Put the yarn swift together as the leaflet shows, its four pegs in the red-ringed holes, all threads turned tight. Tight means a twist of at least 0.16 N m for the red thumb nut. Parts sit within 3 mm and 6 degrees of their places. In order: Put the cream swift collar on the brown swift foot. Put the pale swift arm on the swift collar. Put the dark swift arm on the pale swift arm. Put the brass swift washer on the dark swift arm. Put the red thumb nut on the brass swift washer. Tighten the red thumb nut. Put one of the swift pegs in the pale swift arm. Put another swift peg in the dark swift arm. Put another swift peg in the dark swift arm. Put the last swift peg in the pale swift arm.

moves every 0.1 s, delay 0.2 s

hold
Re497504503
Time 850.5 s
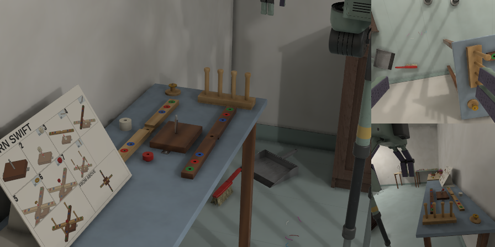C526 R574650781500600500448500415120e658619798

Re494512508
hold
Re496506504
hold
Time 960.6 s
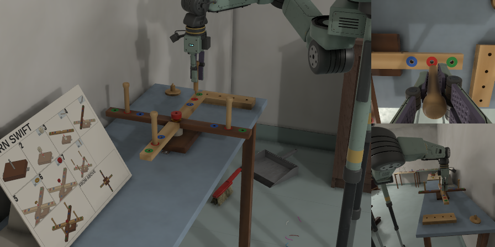C526 R502689719501600500534499594013e580630765

hold
hold
R500503501
R500506501
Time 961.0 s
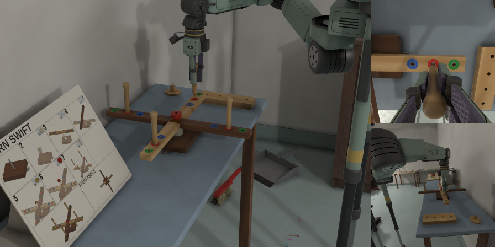C526 R502690719500600500534500594013e579631765

R500508500
R500508500499500500500
R501509501498500501500
R501510503496501502500
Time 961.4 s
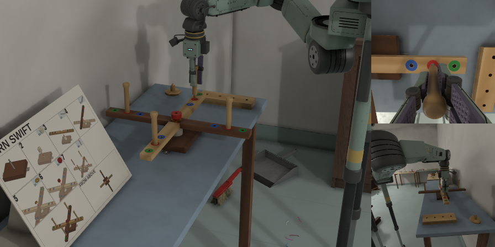C526 R502692719500600500534500594013e579632766

R501511502
R501513501498500500500
R500515500
R500515500499500500500
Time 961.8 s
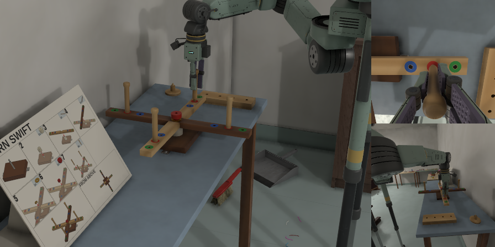C526 R502696719498600496535505594013e581636768

R500512500
R500507500
R500499499503500498500
R500493498505500498500
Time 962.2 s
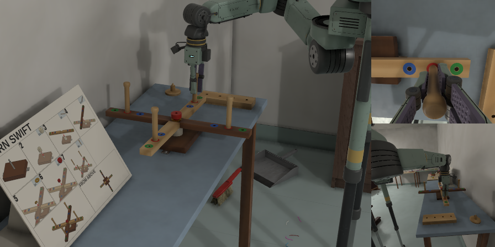C526 R502699720497600495535506594013e582637768

R500493498
hold
hold
hold
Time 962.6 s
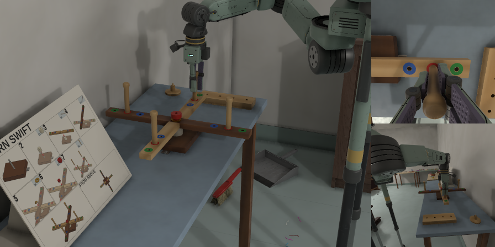C526 R502697719499600499535501594013e580634767

R500500500501500499527
hold
R500500500500500500500
R500500500
